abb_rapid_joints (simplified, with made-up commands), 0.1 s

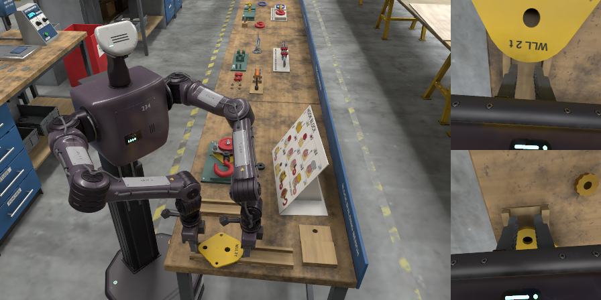R joints 91 17 -112 97 -67 -3 130, 440 -33 898, 3 2 -100, -63 77 0, 24. L joints 92 9 -119 58 -66 18 2, 586 86 898, -3 -2 -100, -63 78 0, 24. Torso joints 789. Base. Camera 1102 -511 1920, -58 55 -60, 70 72 -1
T_ROB_R: MoveAbsJ [91.3,17.3,-111.9,96.9,-66.9,-3.0,129.7], v10, fine, tool0;
T_ROB_R: g_MoveTo 23.8;
T_ROB_L: MoveAbsJ [91.5,8.6,-118.8,57.9,-65.7,17.9,1.5], v10, fine, tool0;
T_ROB_L: g_MoveTo 23.6;
Set_torso [789.0];
Set_base [0.0,0.0,0.0];

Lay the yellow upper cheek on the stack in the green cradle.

T_ROB_R: MoveAbsJ [90.4,17.1,-112.4,96.4,-66.2,-3.8,129.4], v80, fine, tool0;
T_ROB_L: MoveAbsJ [90.7,8.4,-119.1,57.3,-65.1,17.5,1.4], v60, fine, tool0;
